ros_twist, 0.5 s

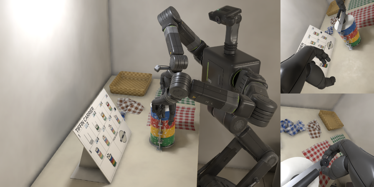R 323 -63 266, 0 -1 -100, 0 -100 1, 18, tips 14 29 124, 24 61 126, 6 61 125, -10 43 56, -22 42 51. L 473 292 323, 0 0 -100, -18 98 0, 45, tips 15 -17 124, 24 -76 126, 6 -77 125, -10 -40 66, -22 -39 60. Base. Camera 901 1257 954, -28 -85 -44, -95 31 0

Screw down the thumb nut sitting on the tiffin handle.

right_twist: {linear: {x: -0.002, y: -0.001, z: -0.001}, angular: {x: 0.00, y: 0.00, z: 0.00}}
right_gripper: {position: 0.023}
right_thumb: {thumb_x: -0.008, thumb_y: -0.032, thumb_z: 0.009}
right_index: {index_x: 0.004, index_y: 0.024, index_z: 0.007}
right_middle: {middle_x: 0.001, middle_y: 0.017, middle_z: 0.005}
right_ring: {ring_x: 0.000, ring_y: 0.000, ring_z: 0.000}
right_little: {little_x: 0.000, little_y: 0.000, little_z: 0.000}
left_twist: {linear: {x: 0.000, y: 0.000, z: 0.000}, angular: {x: 0.00, y: 0.00, z: 0.00}}
left_gripper: {position: 0.045}
left_thumb: {thumb_x: 0.000, thumb_y: 0.000, thumb_z: 0.000}
left_index: {index_x: 0.000, index_y: 0.000, index_z: 0.000}
left_middle: {middle_x: 0.000, middle_y: 0.000, middle_z: 0.000}
left_ring: {ring_x: 0.000, ring_y: 0.000, ring_z: 0.000}
left_little: {little_x: 0.000, little_y: 0.000, little_z: 0.000}
cmd_vel: {linear: {x: 0.000, y: 0.000}, angular: {z: 0.000}}
